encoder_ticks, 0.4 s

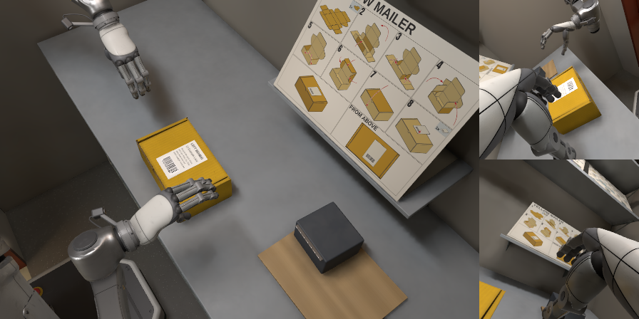R joints 11 53 -81 117 -75 -85 120, 433 -207 975, 81 1 -58, 58 -14 81, 88, tips 10 -1 134, 25 103 136, 6 103 135, -11 103 132. L joints 48 71 -78 104 -52 36 99, 473 191 988, 0 -17 -98, -2 98 -17, 88, tips 10 1 134, 25 -103 135, 7 -104 135, -11 -104 131. Torso joints 865. Base. Camera 258 -652 1772, 32 49 -81, 82 -57 -2
2169,2646,1126,3381,1196,1079,3418,88,10,-1,134,25,103,136,6,103,135,-11,103,132,2597,2860,1156,3234,1460,2460,3171,88,10,1,134,25,-103,135,7,-104,135,-11,-104,131,865,0,0,2048

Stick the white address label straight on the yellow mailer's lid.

done
